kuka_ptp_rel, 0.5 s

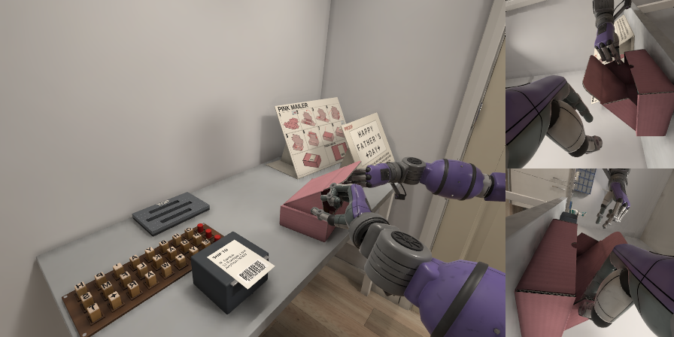R joints 14 19 -9 106 101 -37 -148, 480 -81 91, 93 26 -26, -17 93 33, 0, tips 14 27 123, 19 38 121, 6 45 63, -10 43 56. L joints 0 34 4 121 110 -32 -137, 438 178 148, 93 -18 -32, 6 93 -38, 14, tips 15 -26 124, 15 -67 125, 6 -43 74, -10 -40 66. Torso joints 461. Base. Camera 252 673 449, 56 -73 -39, -79 -61 1

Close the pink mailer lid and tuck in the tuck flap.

R: PTP_REL {A1 -0.09, A2 -0.04, A3 0.07, A4 -0.09, A5 0.14, A6 -0.09, A7 -0.19}
L: PTP_REL {A1 4.29, A2 14.26, A3 -11.99, A4 4.31, A5 -22.76, A6 19.97, A7 45.97}
L: GRIP(39.8)
L: SET_thumb({thumb_x 0.0, thumb_y 10.9, thumb_z 0.1})
L: SET_index({index_x 0.3, index_y -10.1, index_z 0.1})
